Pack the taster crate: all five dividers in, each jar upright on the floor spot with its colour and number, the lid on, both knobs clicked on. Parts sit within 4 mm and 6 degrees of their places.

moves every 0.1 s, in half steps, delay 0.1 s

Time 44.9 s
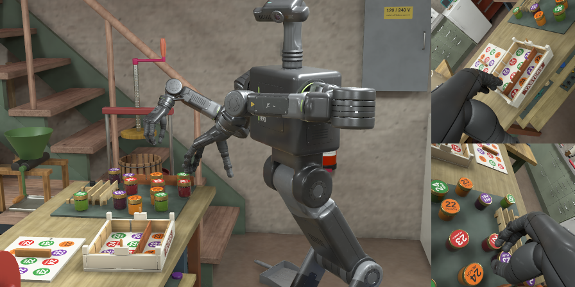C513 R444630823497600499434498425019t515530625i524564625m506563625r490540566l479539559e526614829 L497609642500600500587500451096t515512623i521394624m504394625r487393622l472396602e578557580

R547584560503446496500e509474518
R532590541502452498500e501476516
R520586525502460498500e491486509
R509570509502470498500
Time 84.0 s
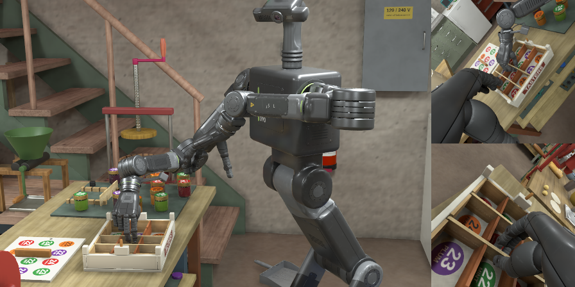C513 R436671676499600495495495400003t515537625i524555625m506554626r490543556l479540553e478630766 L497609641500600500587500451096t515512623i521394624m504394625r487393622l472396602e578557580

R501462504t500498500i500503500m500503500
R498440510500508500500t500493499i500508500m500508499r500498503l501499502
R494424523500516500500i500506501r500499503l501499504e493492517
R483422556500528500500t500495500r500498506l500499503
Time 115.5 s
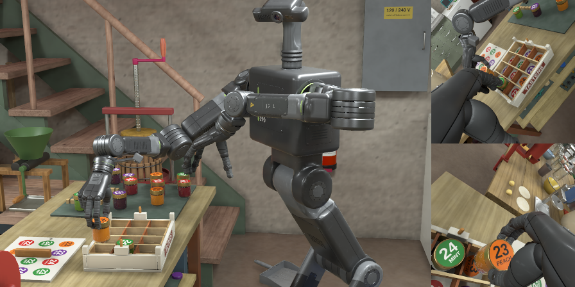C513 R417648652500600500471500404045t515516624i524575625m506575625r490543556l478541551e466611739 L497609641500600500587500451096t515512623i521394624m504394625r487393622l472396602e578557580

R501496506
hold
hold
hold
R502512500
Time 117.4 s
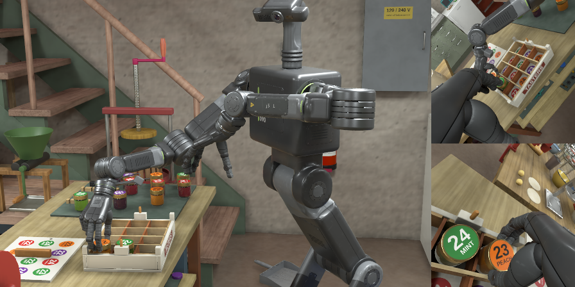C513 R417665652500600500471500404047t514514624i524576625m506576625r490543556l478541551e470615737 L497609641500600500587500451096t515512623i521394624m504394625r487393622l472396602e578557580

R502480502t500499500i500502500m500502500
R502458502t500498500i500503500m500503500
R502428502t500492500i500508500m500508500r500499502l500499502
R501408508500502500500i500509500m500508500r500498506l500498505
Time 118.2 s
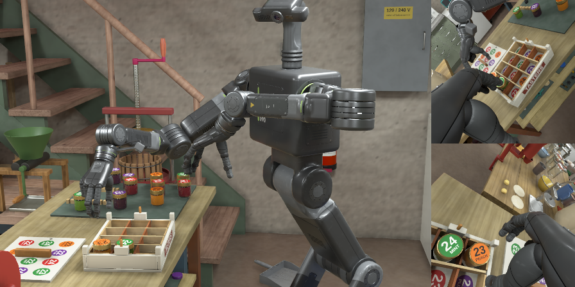C513 R418638660499600500468500405065t515506624i524587625m506586625r490541562l478539556e465612744 L497609641500600500587500451096t515512623i521394624m504394625r487393622l472396602e578557580

R514450632500510498500r500500502l501500502
R519464637500510498500r500500502
R523480639500510498500r500500502l500500502
R527488640500510498500
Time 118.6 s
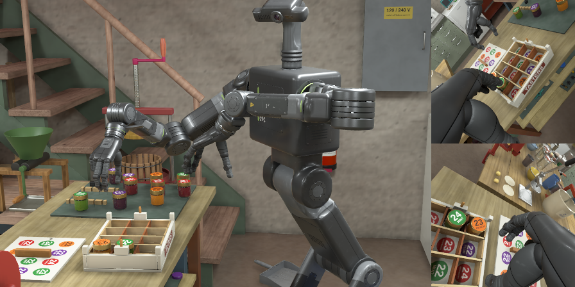C513 R421628686499600500461499408065t515507624i524587625m506586625r490541564l479539558e464614765 L497609642500600500587500451096t515512623i521394624m504394625r487393622l472396602e578557580

R531494640502512498500r500500501
R533498639502512498500r500499501
R537500637500512498500
R541500636500512498500
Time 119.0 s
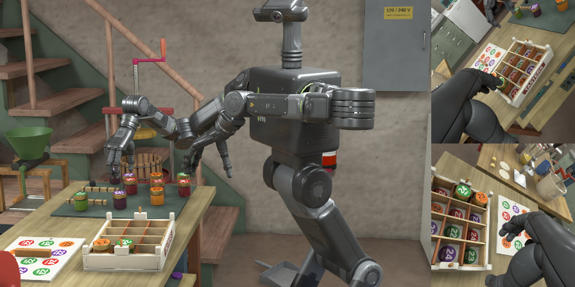C513 R427627714499600500453500412065t515507624i524587625m506586625r490541566l478539559e472615791 L497609642500600500587500451096t515512623i521394624m504394625r487393622l472396602e578557580

R544500630500512498500
R545500626500510500500
R547498615500510500500e593480590
R547498611502510498500e598508560
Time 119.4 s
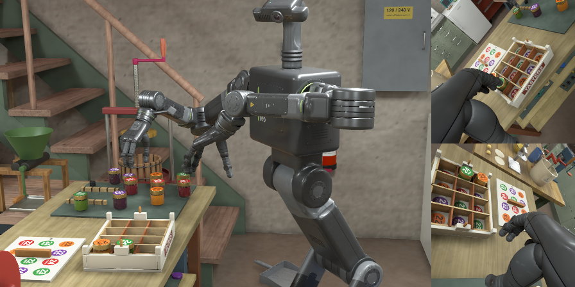C513 R436627740499600500446499416065t515507624i524587625m506586625r490540566l478539559e487609817 L497609642500600500587500451096t515512623i521394624m504394625r487393622l472396602e578557580

R551500611502510498500e607528539
R555500616502510498500e617534526
R562502623500512498500e627536516
R567506626500512498500e631532506
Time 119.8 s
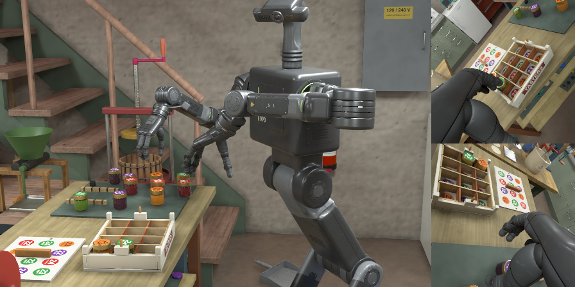C513 R447627763499600500440499420065t515507624i524587625m506586625r490540566l478539559e509613826 L497609642500600500587500451096t515512623i521394624m504394625r487393622l472396602e578557580

R570518622502512498500e630530494
R571532616502510498500
R566552608502510498500
R559574590502510498500
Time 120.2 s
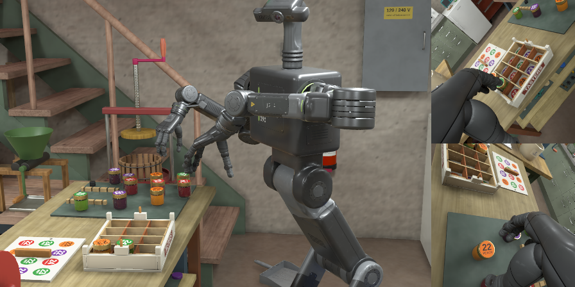C513 R461632788499600500434499425065t515507624i524587625m506586625r490540566l478539559e536620825 L497609642500600500587500451096t515512623i521394624m504394625r487393622l472396602e578557580

R546588568502510498500
R530590543500508498500
R515580523
R505564509502504500500
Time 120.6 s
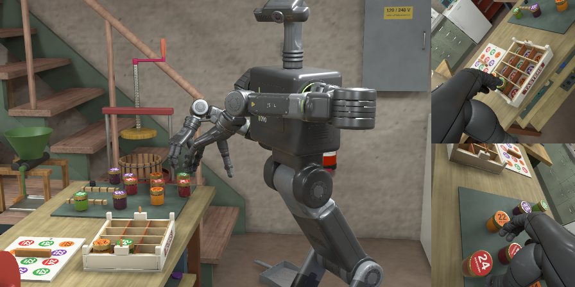C513 R469649800500600500430500429065t515507624i524587625m506586625r490540566l478539559e555625817 L497609642500600500587500451096t515512623i521394624m504394625r487393622l472396602e578557580

R500540502
R498518498
hold
hold
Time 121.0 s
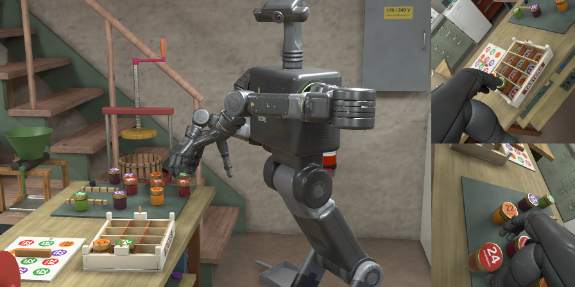C513 R470656801499600501429500430065t515507624i524587625m506586625r490540566l478539559e559627813 L497609642500600500587500451096t515512623i521394624m504394625r487393622l472396602e578557580

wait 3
R496500497
R497500495
hold
hold
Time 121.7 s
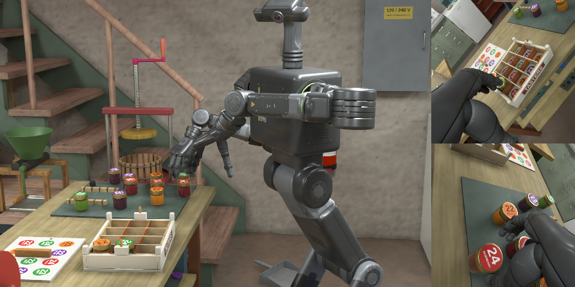C513 R470656800499600501429500430065t515507624i524587625m506586625r490540566l478539559e558627813 L497609642500600500587500451096t515512623i521394624m504394625r487393622l472396602e578557580

R498502500
R498510498
R498522498
R498532498
R498536498
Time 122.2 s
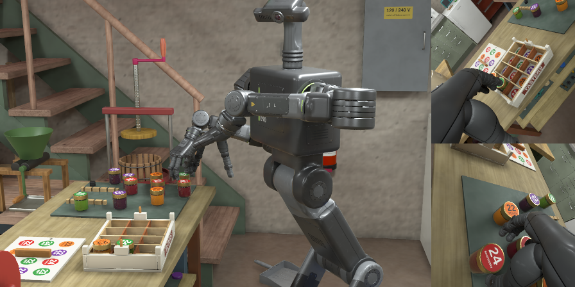C513 R470658800499600501429500430065t515507624i524587625m506586625r490540566l478539559e559627812 L497609642500600500587500451096t515512623i521394624m504394625r487393622l472396602e578557580

R498528498
R500518500
hold
R498502500
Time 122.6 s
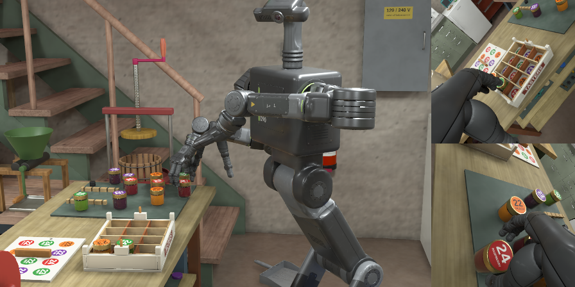C513 R470664800499600501429500430065t515507624i524587625m506586625r490540566l478539559e559628810 L497609642500600500587500451096t515512623i521394624m504394625r487393622l472396602e578557580

hold
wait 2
Rt500506500i500495500m500495500
hold
Ri500495500m500495500
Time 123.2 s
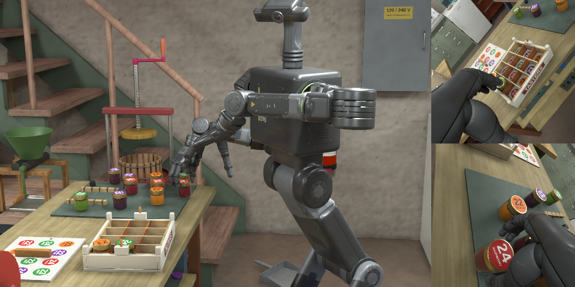C513 R469665800499600501429500430063t515508624i524586625m506586625r490540566l478539559e559629810 L497609642500600500587500451096t515512623i521394624m504394625r487393622l472396602e578557580

Rt500505500i500495500m500495500
Ri500495500m500495500
Rt500504500i500495500m500495500
Rt500499500i500495500m500495500
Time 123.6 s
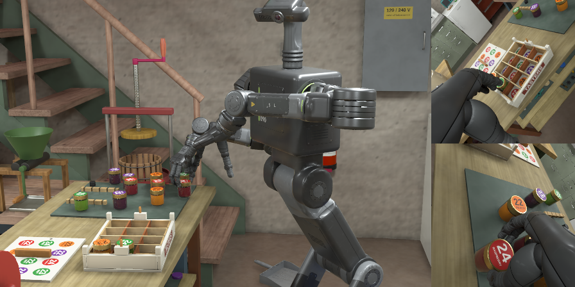C513 R470665800499600501429500430050t515514624i524579625m506579625r490540566l478539559e559629810 L497609642500600500587500451096t515512623i521394624m504394625r487393622l472396602e578557580

Ri500495500m501500500
Rt500505500i500498500m500498499
Rt501517498i499496499m500494498r500500498l501500498
Rt502527495i499491498m500489497r500500497
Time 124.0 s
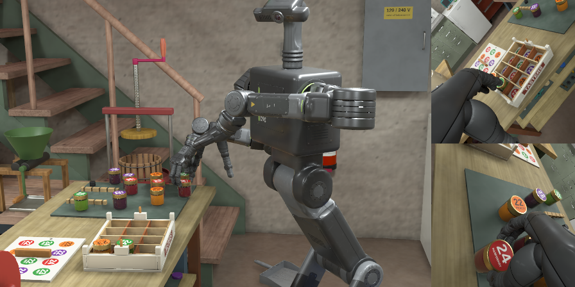C513 R469665800499600501429500430048t515514624i524576625m506577625r490540566l478539559e559629810 L497609642500600500587500451096t515512623i521394624m504394625r487393622l472396602e578557580

Rt502527494i499489498m500488497l501500497
R498488498t502527494i499486498m500486496r500500497
R498470498r500500497l501500498
R493442493t501526494m499485496l500500498
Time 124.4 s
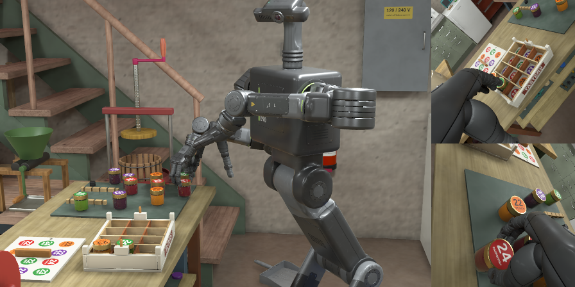C513 R470664800499600501429500430045t516517624i524576625m506576625r490540562l479539556e559628810 L497609642500600500587500451096t515512623i521394624m504394625r487393622l472396602e578557580

R486418484r500500497l500500498e474490524
R469412463
R446422431t502527494r500501497l500501498
R428442404
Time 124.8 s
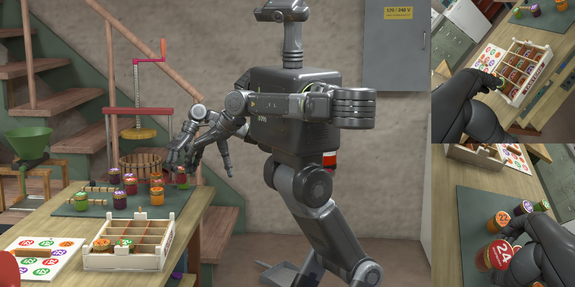C513 R466648795499600501429500430044t515516624i524575625m506576625r490540559l479539554e554627815 L497609642500600500587500451096t515512623i521394624m504394625r487393622l472396602e578557580

R420464388
R423482385m500487496r500501498l500501498
R424492379e381510487
R430496376e381512471
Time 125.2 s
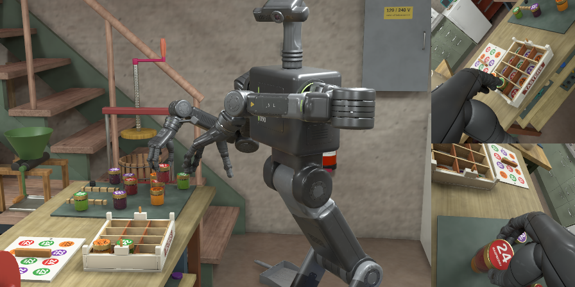C513 R450642773500600501429501430044t515516624i524575626m506576625r490541557l478541552e532627819 L497609642500600500587500451096t515512623i521394624m504394625r487393622l472396602e578557580

R433498372r499502499l500501499e381512457
R437498371498502502500e388512442
R442498369e395516423
R446498366e403518406
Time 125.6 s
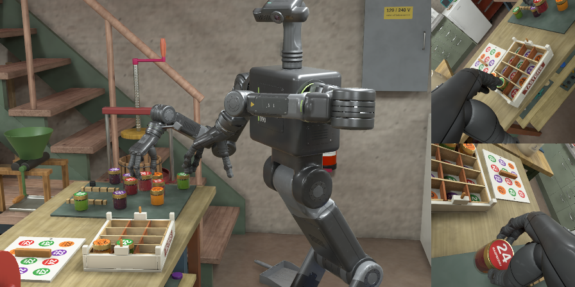C513 R437642748500600501428501431044t515516624i524575626m506576625r490543556l478542551e507629811 L497609642500600500587500451096t515512623i521394624m504394625r487393622l472396602e578557580

R451498363e413516393
R455498359e425512385
R461498360
R467500361500500500500
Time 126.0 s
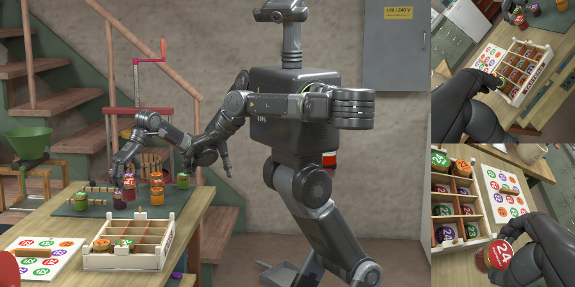C513 R426642720500600501428501431044t515516624i524575626m506576625r490543556l478542551e489632791 L497609642500600500587500451096t515512623i521394624m504394625r487393622l472396602e578557580

R472500366
R478504379
R484508396498500502500
R490516423
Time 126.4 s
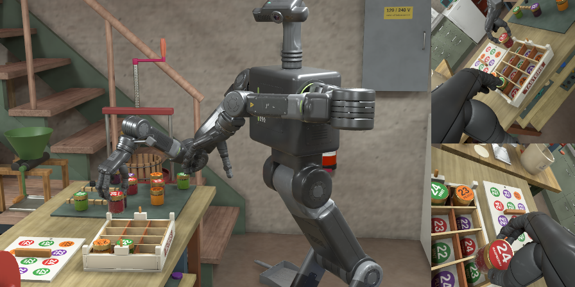C513 R421643694500600502427501431044t515516624i524575626m506576625r490543556l478542551e479630768 L496609641500600500587500451096t515512623i521394624m504394625r487393622l472396602e578557580

R495522453
R500522476
hold
hold
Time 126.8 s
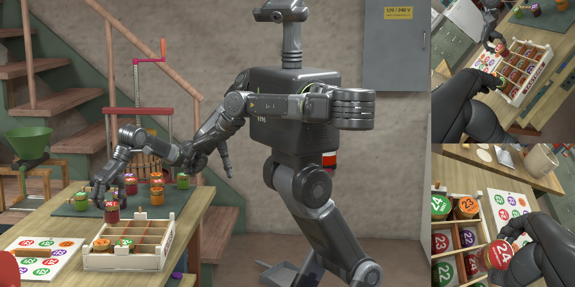C513 R419647685500600501427501431044t515516624i524575626m506576625r490543556l478542551e478630760 L497609641500600500587500451096t515512623i521394624m504394625r487393622l472396602e578557580

hold
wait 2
R504496503
R505496505
hold
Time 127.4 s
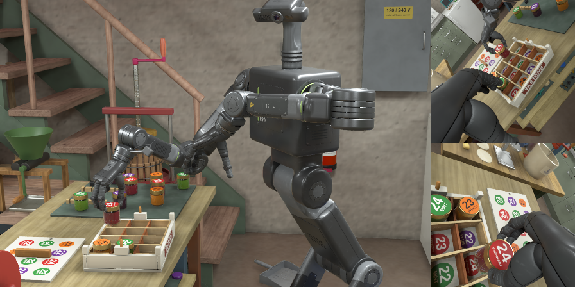C513 R419647685500600501427500431044t515516624i524575626m506576625r490543556l478542551e479630760 L497609641500600500587500451096t515512623i521394624m504394625r487393622l472396602e578557580

hold
hold
R500512502
R498528502
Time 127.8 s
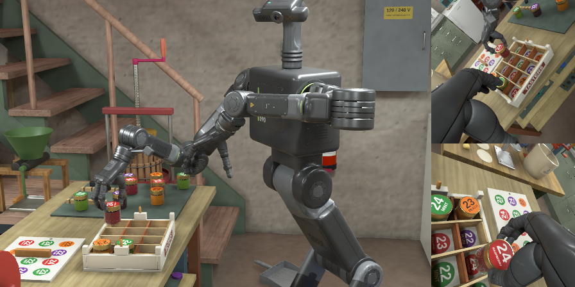C513 R420647686500600501427500431044t515516624i524575626m506576625r490543556l478542551e479631760 L497609641500600500587500451096t515512623i521394624m504394625r487393622l472396602e578557580

R500550500
R502560500i497487497m501487497
R502558502
R501548504
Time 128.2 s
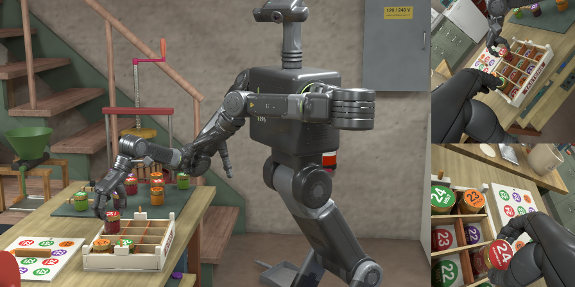C513 R419657685500600501427501431044t515516624i524575625m506576625r490543556l478542551e482633761 L497609641500600500587500451096t515512623i521394624m504394625r487393622l472396602e578557580

R502532502
R502518500
R502504500
R502500502
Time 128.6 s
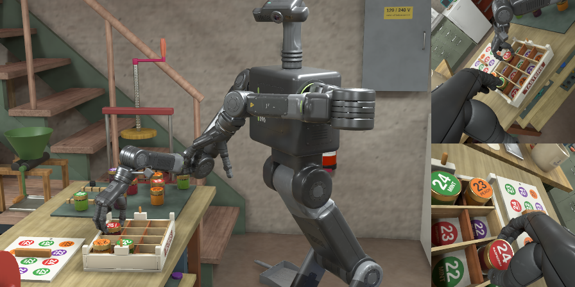C513 R419665685500600501427500431045t515516624i523575625m507576625r490543556l478542551e484635761 L497609641500600500587500451096t515512623i521394624m504394625r487393622l472396602e578557580

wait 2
Rt501514498i499493499m500493499
R500498502t500501500i500500501m500499500
R500496502t500499500i500501500m500501500
R500492502t500499500i500502500m500502500
R502478502t500499500i500502500m500502500
